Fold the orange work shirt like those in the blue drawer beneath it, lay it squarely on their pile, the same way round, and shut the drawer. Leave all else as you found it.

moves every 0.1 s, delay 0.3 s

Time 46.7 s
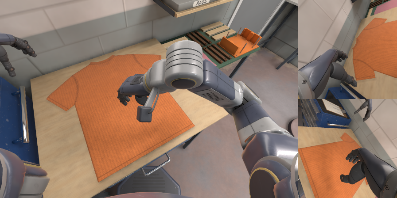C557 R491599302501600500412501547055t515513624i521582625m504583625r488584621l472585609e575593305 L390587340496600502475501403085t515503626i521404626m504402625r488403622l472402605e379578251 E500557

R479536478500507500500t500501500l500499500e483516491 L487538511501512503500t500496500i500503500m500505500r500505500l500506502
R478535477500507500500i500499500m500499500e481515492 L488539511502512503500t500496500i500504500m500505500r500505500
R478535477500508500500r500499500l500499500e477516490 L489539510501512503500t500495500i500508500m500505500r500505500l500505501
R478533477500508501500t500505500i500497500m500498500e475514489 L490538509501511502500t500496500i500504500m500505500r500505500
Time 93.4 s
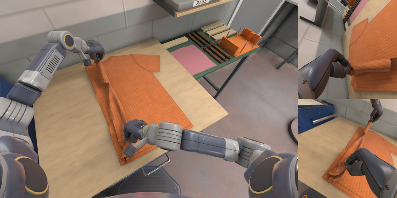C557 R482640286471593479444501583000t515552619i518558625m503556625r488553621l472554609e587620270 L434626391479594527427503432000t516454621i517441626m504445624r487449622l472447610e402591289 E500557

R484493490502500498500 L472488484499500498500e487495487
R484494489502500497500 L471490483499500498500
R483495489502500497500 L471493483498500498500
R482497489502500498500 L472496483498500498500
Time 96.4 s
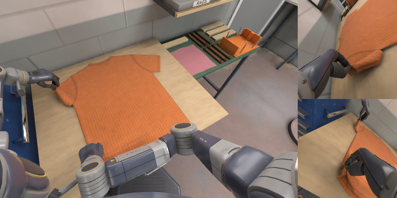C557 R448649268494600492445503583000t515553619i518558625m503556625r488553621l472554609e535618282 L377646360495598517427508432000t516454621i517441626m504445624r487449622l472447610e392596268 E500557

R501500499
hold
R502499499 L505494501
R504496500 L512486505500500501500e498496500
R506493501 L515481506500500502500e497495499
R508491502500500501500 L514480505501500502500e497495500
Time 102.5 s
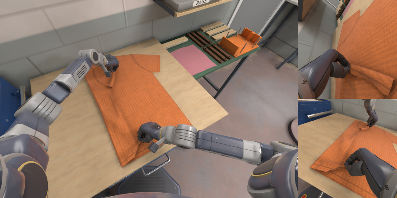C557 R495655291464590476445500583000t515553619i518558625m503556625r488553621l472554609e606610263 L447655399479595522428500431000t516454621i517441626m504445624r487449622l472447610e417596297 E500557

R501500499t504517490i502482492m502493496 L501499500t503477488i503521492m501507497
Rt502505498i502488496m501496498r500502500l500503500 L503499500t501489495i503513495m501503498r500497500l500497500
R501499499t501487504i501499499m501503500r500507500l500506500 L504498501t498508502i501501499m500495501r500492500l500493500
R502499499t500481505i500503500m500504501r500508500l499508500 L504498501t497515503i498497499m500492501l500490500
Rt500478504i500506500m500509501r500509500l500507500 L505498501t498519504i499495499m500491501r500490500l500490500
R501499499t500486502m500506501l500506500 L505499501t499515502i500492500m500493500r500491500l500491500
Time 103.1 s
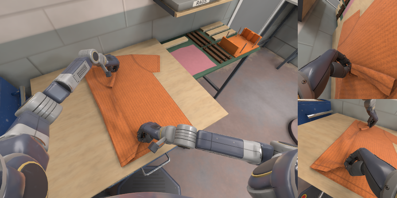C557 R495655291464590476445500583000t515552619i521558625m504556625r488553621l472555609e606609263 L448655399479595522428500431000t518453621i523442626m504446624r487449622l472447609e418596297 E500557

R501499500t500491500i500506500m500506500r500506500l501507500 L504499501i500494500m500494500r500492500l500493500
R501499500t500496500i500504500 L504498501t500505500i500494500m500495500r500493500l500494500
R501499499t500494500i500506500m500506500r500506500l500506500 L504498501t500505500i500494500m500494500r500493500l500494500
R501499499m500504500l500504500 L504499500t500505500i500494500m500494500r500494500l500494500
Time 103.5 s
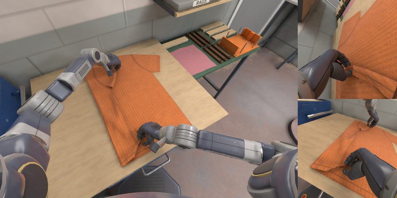C557 R496655291464590475445500583017t515531624i521563625m504563625r488563621l472564609e606609263 L450655400478595522428500431018t515470625i521437625m504436625r487437622l472435610e419596299 E500557

R501499500t500494500i500506500m500505500r500506500l500506500 L504499500t500506500i500494500m500494500r500494500l500494500
R501499500l500504500 L504498501t500505500l500495500
Rt500498500i500502500r500502500 L504498502
R501499499m500501500 L504498501m500499500
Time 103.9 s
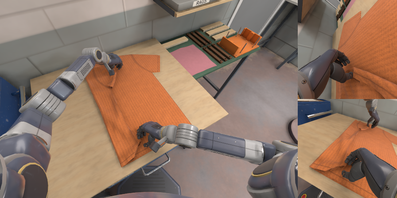C557 R496655291464590475445500583029t515525624i521569625m504569625r488569621l473571609e607609263 L451655401479595522428500431032t515477624i521429625m504429625r487428622l472427610e420595300 E500557

R504497500t500498500i500502500m500502500r500502500l500502500 L503496500
R509492502m500502500 L502493499
R513488504501500500500t500497500i500503500m500503500r500503500l500503500 L501491499
R513484505502500498500 L500490499
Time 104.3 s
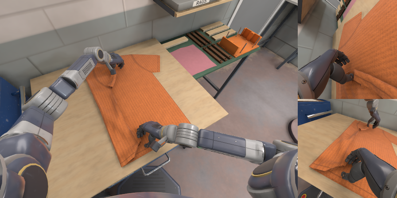C557 R497654291464590475445500583036t515521624i521572625m504572625r488573621l473575609e607608263 L453654402479595522428500431041t515481624i521425625m504425625r487425622l472422610e422595301 E500557

R512481505502500497500t500497500i500502500m500503500r500502500l500502500 L500490499
R510480504503500496500 L500490498
R509480504503500495500t500498500i500502500m500502500r500502500l500502500 L499490498
R507481503502500496500 L499490499
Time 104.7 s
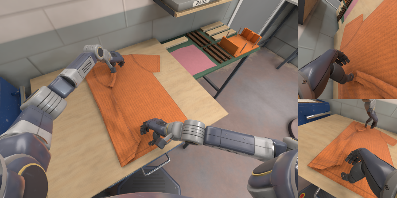C557 R501650293465591477445500583042t515519624i521575625m504575625r488576621l472578609e611603264 L453651402478595522428500431041t515482624i521425625m504425625r487425622l472422610e421594301 E500557

R504486501502500498500 L500492499
R501494500501500499500
R500498499
hold
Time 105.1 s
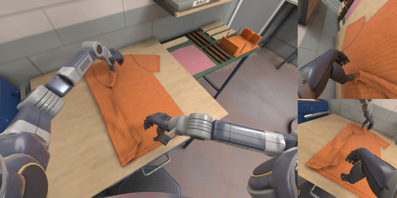C557 R506641295470593480445500583046t515516624i521577625m504578625r488578621l472580609e613599267 L453647402478595522428500431041t515482624i521425625m504425625r487425622l472422610e420592301 E500557

R500500499
L497499497500501500500t501497500i500501500m500501500r500502500l500503500
L492499493500504499500t501489498i500505499m500503499
L488499490499506499500t500495500i500504500m500505500r500505500l500504500
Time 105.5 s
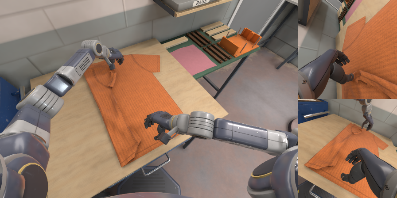C557 R506639296471594481445500583046t515516624i521578625m504578625r488578621l472580609e613598268 L453646402478595522428500431041t515482624i521425625m504425625r487425622l472422610e420592301 E500557

L486499488499507499500t500501500i500501500m500501500l501503500
L486499487499508499500t500494499i500503500m500502500r500505500l501505500
L485499487498509499500t500499500i500502500m500503500r500504500l500503500
L484499486498509499500t500497500i500509500m500505500r500506500l500504500e491498495
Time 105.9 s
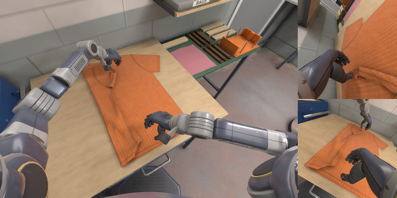C557 R506640296471594481445500583046t515516624i521578625m504578625r488578621l472580609e613598268 L450646399481595523423500436031t515475624i521429625m504429625r487428622l472426610e417593299 E500557

L484499486499509499500t500499501i500503501r500505500l500505500
L484500485498510499500i500504500m500505500r500505500l500505500
L484503484497510499500t500497500i500504500m500505500l500505500
L485507485497510499500t500496500i500505500m500505500r500504500l500505500
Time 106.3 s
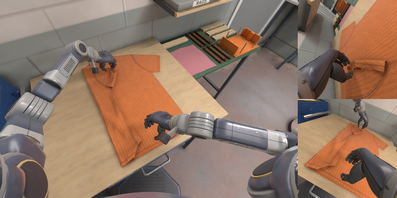C557 R506640296471594481445500583046t515516624i521578625m504578625r488578621l472580609e613598268 L443646394485596523415500447025t515473624i521434625m504432625r487434622l472430610e413594295 E500557

L486511486497509499500t500496500i500505500m500505500
L490513489498508499500t500496500m500504500
L495513492498506499500m500501500
L501513494499504499500t501489497i500506498m500502499
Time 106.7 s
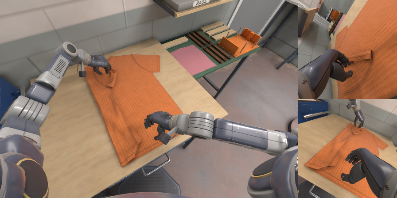C557 R506640296471594481445500583046t515516624i521578625m504578625r488578621l472580609e613598268 L436649388490597521408500461016t515470624i521439625m504438625r487439622l472437610e410595293 E500557

L503513497t500498500i500501500m500501500l500501500
L507510499t500494498i500503499m500502499
L512504501t501488496i499506498m500504499
L516500501t499503501i500498501m500500501
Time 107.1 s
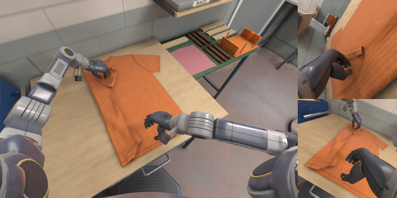C557 R506640296471594481445500583046t515516624i521578625m504578625r488578621l472580609e613598268 L435655385494598520405501468004t516462623i521444624m504441625r487441622l472438610e411596293 E500557

L517499501
L517499501m500498501
L517499501
L517499501e504497505
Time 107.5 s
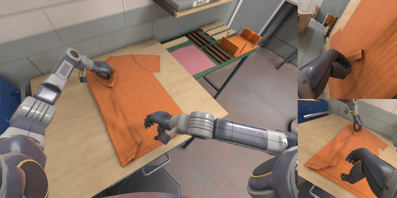C557 R506640296471594481445500583046t515516624i521578625m504578625r488578621l472580609e613598268 L440657386494598520405500468001t515460623i521444625m504443625r487441622l472439610e414597294 E500557

L517499501
L516499501
L516499501
L516499501
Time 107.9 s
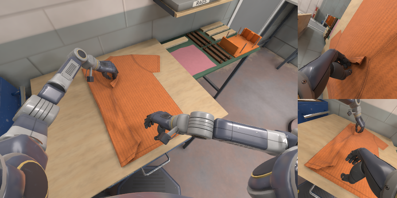C557 R506640296471594481445500583046t515516624i521578625m504578625r488578621l472580609e613598268 L448657387494598520405500468008t515465624i521442626m504442625r487441622l472439610e416597295 E500557

L517499501500500500500
L517499501
L517499501
L516499501
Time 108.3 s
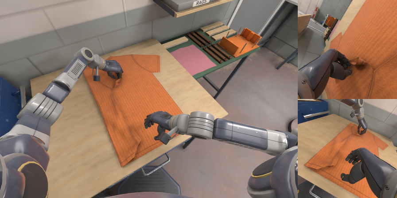C557 R506640296471594481445500583046t515516624i521578625m504578625r488578621l472580609e613598268 L455657388494598520405500468008t515465624i521442626m504442625r487441622l472439610e418597297 E500557

L516499501
L516499501
L516499501
L516495499t500502500i500497500m500497500r500498500l500497500
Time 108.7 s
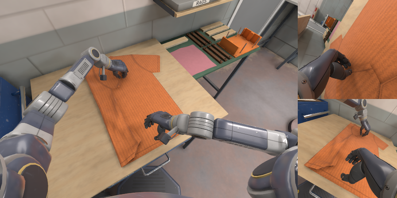C557 R506640296471594481445500583046t515516624i521578625m504578625r488578621l472580609e613598268 L462657389493598520405500468008t515465624i521442626m504442625r487441622l472439610e422597299 E500557

L517489496
L516482492500498500500t500505500i500495500m500495500r500495500l500495500
L512477488500494500500i500496500m500496500e486497495
L508474485500490500500t500507500i500494500m500494500r500494500l500494500
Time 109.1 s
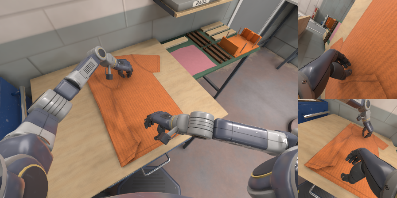C557 R506640296471594481445500583046t515516624i521578625m504578625r488578621l472580609e613598268 L469656389494598520405500468010t515466624i521440626m504440625r487440622l472438610e424597300 E500557

L504472484500487500500
L501473484500487500500t500506500i500495500m500495500r500495500l500494500
L497475485500488500500
L496482489500492500500
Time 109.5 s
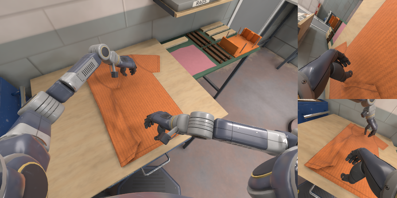C557 R506640296471594481445500583046t515516624i521578625m504578625r488578621l472580609e613598268 L474646384491598519409500458022t514472624i521434626m504434625r487434622l472432610e419596298 E500557

L498492495499496499500i500499500
hold
L500500499500500500500
L500499499
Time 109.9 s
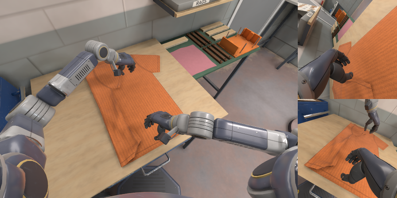C557 R506640296471594481445500583046t515516624i521578625m504578625r488578621l472580609e613598268 L473637379488598518417500445031t514476624i521431626m504430625r487430622l472427610e413596294 E500557

hold
B500499502
B500496509
B500492519
B500487528
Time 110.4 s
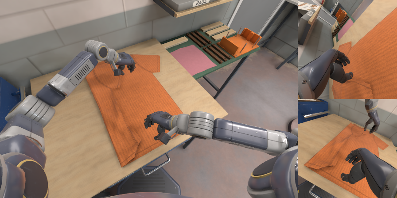C557 R506640296471594481445500583046t515516624i521578625m504578625r488578621l472580609e613598268 L473637379489598518417500444031t514477624i521430626m504430625r487430622l472427610e413596294 E500557

B500483537
B500480546
B501477554
B501473560
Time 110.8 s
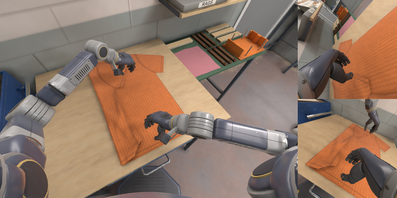C557 R506640296471594481445500583046t515516624i521578625m504578625r488578621l472580609e614598268 L473637379489598518417500444031t514477624i521430626m504430625r487430622l472427610e413596294 E500557

B501470566
B502469571
B502468575
B502466577
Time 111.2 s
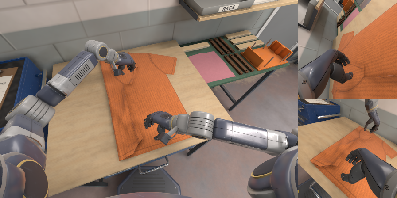C557 R506640296471594481445500583046t515516624i521578625m504578625r488578621l472580609e613598268 L473637379489598518417500444031t514477624i521430626m504430625r487430622l472427610e413596294 E500557

B502465578
B502465579
B502466578
B502467575
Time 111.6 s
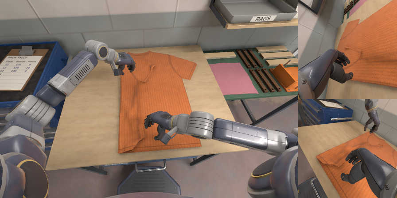C557 R506640296471594481445500583046t515516624i521578625m504578625r488578621l472580609e613598268 L473637379489598518417500444031t514477624i521430626m504430625r487430622l472427610e413596294 E500557

B502469571
B502471567
B501473561
B501476554
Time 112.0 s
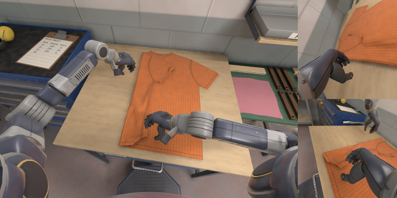C557 R506640296471594481445500583046t515516624i521578625m504578625r488578621l472580609e613598268 L473637379489598518417500444031t514477624i521430626m504430625r487430622l472427610e412596295 E500557

B500480547
B500483539
B500487530
B500491520
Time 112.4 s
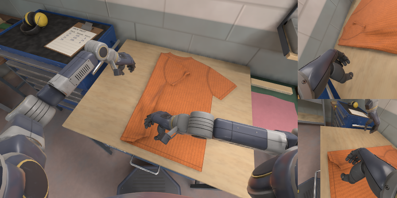C557 R506640296471594481445500583046t515516624i521578625m504578625r488578621l472580609e613598268 L473637379489598518417500444031t514477624i521430626m504430625r487430622l472427610e412596294 E500557

B500495510
hold
hold
hold
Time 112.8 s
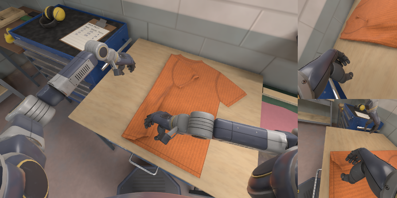C557 R506640296471594481445500583046t515516624i521578625m504578625r488578621l472580609e613598268 L473637379489598518417500444031t514477624i521430626m504430625r487430622l472427610e412596294 E500557

hold
hold
R509498505501501499500 L504499488m500499500r500499500
R519496512501502498500 L507498477499499499500t501501500i500499500l500499500
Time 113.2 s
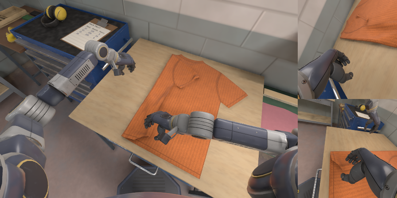C557 R506640296471594481445500583046t515516624i521578625m504578625r488578621l472580609e613598268 L473637379489598518417500444031t514477624i521430626m504430625r487430622l472427610e413596294 E500557

R524495515501502497500 L508498471498498499500m500499500
R525496516502502497500i500499500m500499500r500499500l500499500 L510499469498499499500t500502500i500498500m500498500r500498500l500498500
R527496517502502497500 L511499467498499499500t500501500
R529496518502502497500 L512499466497499498500t500502500i500498500m500498500r500498500e495508488
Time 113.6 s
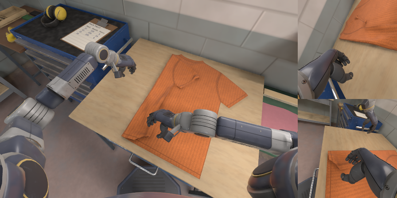C557 R510639299472594482446500584046t515516624i521578625m504578625r488578621l472580609e616595267 L475636374489598517417501444032t515477624i521430626m504430625r487429622l472427610e411598292 E500557

R530497519502502496500 L513499465497499498500e496507489
R532497519502502496500t500501500 L514499464498499499500t500502500i500498500m500498500r500498500l500498500
R533497519502503496500 L516499463497498499500m500499500
R534497520503503496500e509472492 L517499463497498498500t500502500i500498500m500498500r500498499l500498500
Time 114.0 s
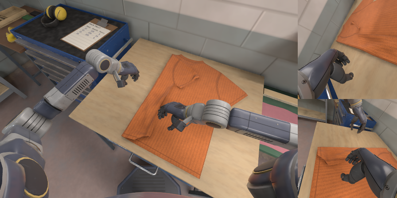C557 R522637307476596486448500586046t515516624i521577625m504577625r488577621l472579609e622584264 L480636360491599514418500442035t515478624i521428626m504428625r487427622l472425610e409602286 E500557

R535498520503503496500e507472493 L519499463497499498500
R537499521502503496500e506475492 L521500462497499498500r500499500
R538499521502503496500 L522500462498497499500
R538499521503503495500 L524500463499496499500
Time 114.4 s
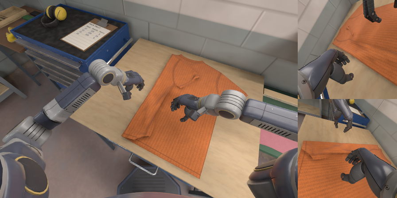C557 R537636316482598490452500588045t515517624i521577625m504577625r488577621l472579609e627572260 L487636344493599510420500440039t515480624i521426626m504426625r487425622l472423610e409607280 E500557

R539499520503503495500 L526501462499496499500
R539499520502503496500 L527502462499496499500e517511500
R540500520502503496500 L529502462499496498500e519510502
R541500520502503496500 L530502462499496498500
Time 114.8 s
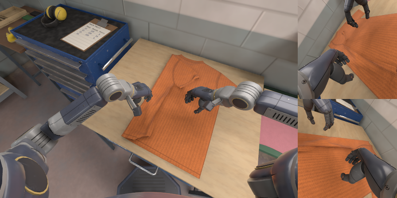C557 R554636326488599494456500590045t515517624i521577625m504577625r488577621l472579609e629563256 L497636328495600507422500437041t515481624i521425626m504425625r487424622l472423610e413613277 E500557

R543501519502504496500 L530503462499495499500
R544502519502504497500e501503495 L530504463499495499500
R544504518502503497500e500507498 L531504464499496499500
R544505518502503496500e500509499 L531505465499496499500
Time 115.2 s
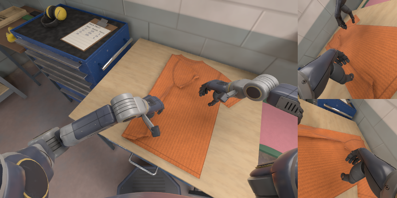C557 R573636336494600497460500592045t515517624i521577625m504577625r488577621l472579609e629558253 L510637311497600505427501432041t515481624i521425626m504425625r487424622l472423610e422618276 E500557

R543505517502504496500e500511498 L530506467499495498500
R541506516503504497500e499514501 L529506468499495498500
R539507515502503497500 L528506469499496498500
R536507514502503497500 L527506470499497499500
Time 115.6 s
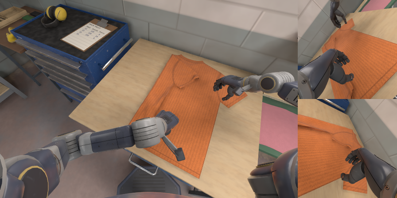C557 R593638344498600500465499594045t515517624i521577625m504577625r488577621l472579609e629561252 L524639295498600503432501427041t515481624i521425626m504425625r487424622l472423610e436623277 E500557

R533508513502503496500 L525507473500496499500
R530509511502503496500e497511508 L524508475500496498500
R526508510502503497500e497510508 L523511476500497499500
R524509510502503498500e496512508 L521514478500497499500
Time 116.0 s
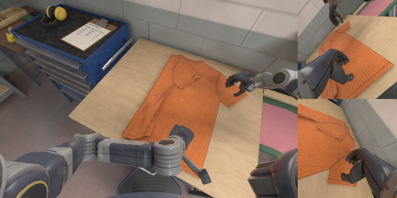C557 R611641352502600503470498595045t515517624i521577625m504577625r488577621l472579609e629568252 L536642282500600502437501422041t515481624i521425626m504425625r487424622l472423610e450624278 E500557

R520514508e495515510 L519517480500496499500
R517517507 L518519482501496499500
R514521505500500499500 L516519484501497499500
R511522504 L514517487501498499500
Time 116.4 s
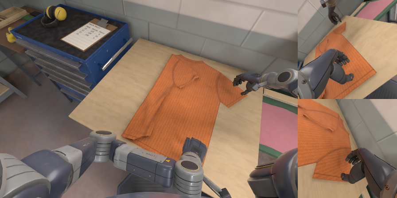C557 R624646357506600505474497597045t515517624i521577625m504577625r488577621l472579609e627573256 L547647272501600502442502419041t515481624i521425626m504425625r487424622l472423610e462623277 E500557

R505514502 L508510492
hold
R499498499
hold
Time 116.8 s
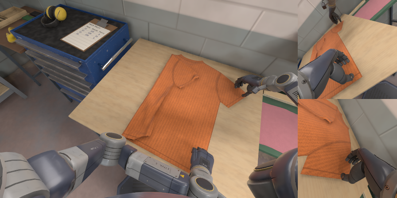C557 R631655360507600505474497597045t515517624i521577625m504577625r488577621l472579609e624581260 L555656265501600503446503416041t515481624i521425626m504425625r487424622l472423610e470622275 E500557

hold
hold
R499498499 L499500499
R498497500 L498500500500499500500
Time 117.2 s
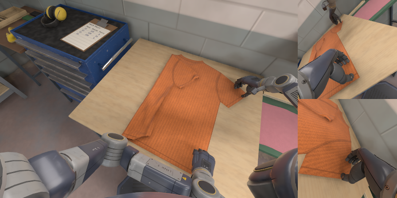C557 R631657360507600505474497597045t515517624i521577625m504577625r488577621l472579609e623582261 L555656264502600503446504416041t515481624i521425626m504425625r487424622l472423610e471622274 E500557

hold
L499500499
hold
hold
R499502499 L499502499
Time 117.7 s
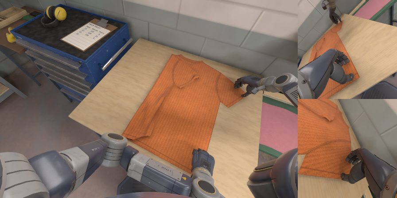C557 R631656360507600505475497597045t515517624i521577625m504577625r488577621l472579609e623582261 L555657265502600503447504415041t515481624i521425626m504425625r487424622l472423610e470622274 E500557

R499505499 L499505499
R498505499 L499506499
R499505499 L499506500
R499504499 L499505499e499499503
R499503499 L498504499
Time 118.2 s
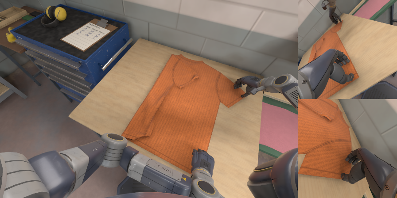C557 R631657360507600505474497597045t515517624i521577625m504577625r488577621l472579609e623582261 L555658264502600503447504416041t515481624i521425626m504425625r487424622l472423610e470623274 E500557

R499504499
Rt501503500i500497500m500497500r500497500l500497500 L499505500t500498501i500503500m500503500r500503500l500502499
R499503500t502513498i500494499m500496499r500494500l500494500 L500504501t501490499i500506499m500503499r500507500l500506499
R499503501501500500500t503527494i500487498m500493498 L500504502t502478495i499512497m500506498
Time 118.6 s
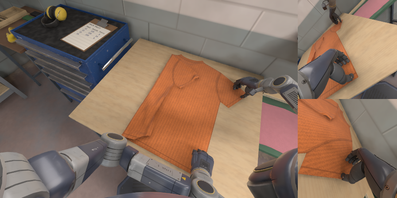C557 R631659361507600505475497597045t514517624i521577625m504577625r488577621l472579609e623584262 L556659265502600503447504415041t515481624i521425626m504425625r487424622l472423610e470623275 E500557

R499503503t504536488i500482496m501490497r500496500l500496500 L501505502t504466488i499517495m500509497r500505500l500505500
R499502503t503528490i500483496m501490498r500495500l500496500 L501504502502500499500t504470489i499516496m501510498r500504500l500504500
R498501501501500500500t502516494i499487497m500491499r500493500l500494500 L500501501i500512497m501509499r500504500l500504500
R498500500502500500500t501510497i499489497m500493499r500493500l500493500 L499501500501501499500t501488496i500511498m500506500r500505500l500505500
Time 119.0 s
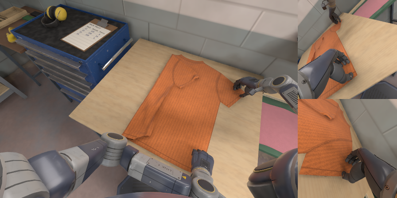C557 R631659361508600505475497597028t515528622i521571624m504572624r488572621l472574609e623584262 L556659265502600503447503415028t515473623i521432624m504428624r487430622l472428609e471622275 E500557

R498500501502500501500i499488497m500493499r500494500l500493500 L500501501t501487495i500513497m500506500r500505500l500505500
R499501502t501511495i500487496m500493498r500495500l500495500 L501501501501500500500t501486494i500513496m500506499r500505500l501505500
R499501503501500500500t501513494i500485495m500492498r500496500l500496500 L501502502502500499500i500514496m500507499r500505500l501505500
R498501502502500500500t501514494i500485495m500492498r500497500l500497500 L501502502t501485493i499515495r500504500l500504500
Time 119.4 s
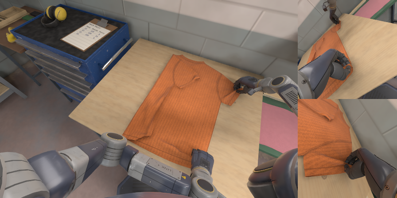C557 R630660362507599507474495597001t517547617i520562623m504563623r488565621l472568610e622585262 L556660266503600505447505416000t517454618i520440623m505438623r487435622l472433609e470623275 E500557

R498501502t501516493i499484495m501491498r500497500l500497500 L500502502501500500500t501482491i499516494m500507498r500503500l500503500
R498501502501500500500t502517492i499483494m501491497 L500502502501500500500t502481490i499517493m500507497r500503500l500503500
R498501502502499500500t502518491i499482493m501490496r500497500l500498500 L501502502502500499500t502480490i500518493m500508497
R498501502502499501500t502519491i500481493m500490496l500498500 L501502502
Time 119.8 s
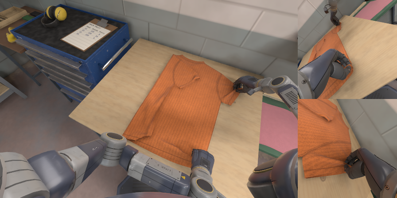C557 R630660364506599510475492596000t517547618i521561624m504562624r488560622l472562610e621586263 L557660267504600506446508416000t517454619i521441624m504441624r487441622l473440609e470623275 E500557

R499501501502500501500 L500502501502500499500t502480490r500501500
Rr500499500l500498500 Lt502479489i498519492m501508497r500502500l500501500
R498501499501500500500t501520490i498480493m500489496r500498500
Rt501520489i498479492l501498500 Lm501509497l500501500
